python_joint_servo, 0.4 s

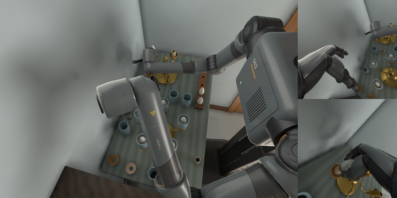R joints 11 18 -4 86 -18 -93 83, 534 -435 178, -1 -1 -100, 16 -99 1, 32, tips 16 21 124, 26 71 125, 6 69 125, -13 42 56. L joints 54 35 -22 114 65 -96 12, 560 48 524, 0 -1 -100, -62 78 -1, 96, tips 17 13 122, 29 -106 123, 6 -107 125, -13 -40 67. Torso joints 850. Base. Camera 394 319 1018, 12 -51 -86, -99 -9 -8
right.servo_j([0.192, 0.318, -0.065, 1.507, -0.321, -1.618, 1.455])
right.gripper.move(0.032)
right.move_thumb(0.016, 0.021, 0.124)
right.move_index(0.026, 0.071, 0.125)
right.move_middle(0.006, 0.069, 0.125)
right.move_ring(-0.013, 0.042, 0.056)
left.servo_j([0.934, 0.616, -0.389, 1.981, 1.136, -1.671, 0.205])
left.gripper.move(0.096)
left.move_thumb(0.017, 0.013, 0.122)
left.move_index(0.029, -0.106, 0.123)
left.move_middle(0.006, -0.107, 0.125)
left.move_ring(-0.013, -0.040, 0.067)
torso.move(0.850)
base.move(0.000, 0.000, 0.000)

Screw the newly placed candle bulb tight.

right.servo_j([-0.026, 0.545, -0.083, 1.739, 0.080, -1.184, 0.819])
right.gripper.move(0.043)
right.move_thumb(0.016, 0.017, 0.124)
right.move_index(0.027, 0.078, 0.124)
right.move_middle(0.006, 0.077, 0.124)
right.move_ring(-0.013, 0.040, 0.066)
left.servo_j([0.933, 0.616, -0.390, 1.979, 1.135, -1.669, 0.202])
